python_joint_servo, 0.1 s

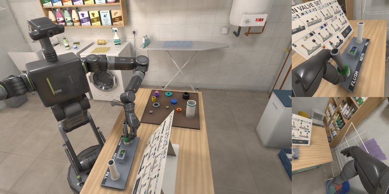R joints 112 42 -70 78 -103 97 -147, 544 -269 1319, 0 0 -100, 100 0 0, 96, tips 15 -12 123, 21 106 124, 4 106 125, -13 107 122, -28 104 102. L joints 75 64 -97 118 43 -41 83, 449 186 927, 0 -39 -92, -100 -1 1, 44, tips 15 -16 124, 24 -75 125, 6 -75 125, -10 -43 56, -22 -42 51. Torso joints 349. Base. Camera 1071 -82 1654, -68 46 -57, 59 80 -6
right.servo_j([1.959, 0.741, -1.219, 1.359, -1.800, 1.692, -2.572])
right.gripper.move(0.096)
right.move_thumb(0.015, -0.012, 0.123)
right.move_index(0.021, 0.106, 0.124)
right.move_middle(0.004, 0.106, 0.125)
right.move_ring(-0.013, 0.107, 0.122)
right.move_little(-0.028, 0.104, 0.102)
left.servo_j([1.316, 1.114, -1.697, 2.063, 0.750, -0.712, 1.444])
left.gripper.move(0.044)
left.move_thumb(0.015, -0.016, 0.124)
left.move_index(0.024, -0.075, 0.125)
left.move_middle(0.006, -0.075, 0.125)
left.move_ring(-0.010, -0.043, 0.056)
left.move_little(-0.022, -0.042, 0.051)
torso.move(0.349)
base.move(0.000, 0.000, 0.000)

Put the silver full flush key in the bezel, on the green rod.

right.servo_j([1.955, 0.744, -1.219, 1.366, -1.800, 1.689, -2.569])
left.servo_j([1.390, 1.171, -1.698, 2.119, 0.810, -0.793, 1.447])
left.gripper.move(0.054)
left.move_thumb(0.015, -0.012, 0.124)
left.move_index(0.024, -0.081, 0.125)
left.move_middle(0.006, -0.081, 0.125)
left.move_ring(-0.010, -0.041, 0.061)
left.move_little(-0.021, -0.040, 0.056)
torso.move(0.351)
